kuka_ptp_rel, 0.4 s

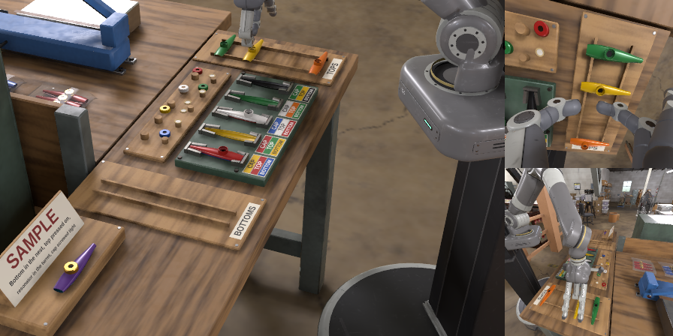R joints 32 45 -35 93 13 58 23, 374 -509 58, -2 -4 -100, -44 -90 5, 24, tips 0 -25 158, 30 125 157, 0 22 160, -30 124 157. Torso joints 793. Base. Camera 790 1213 976, -19 -78 -60, -97 23 1

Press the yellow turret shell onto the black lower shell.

PTP_REL {A1 1.72, A2 2.81, A3 -1.31, A4 -4.27, A5 0.33, A6 3.19, A7 3.54}
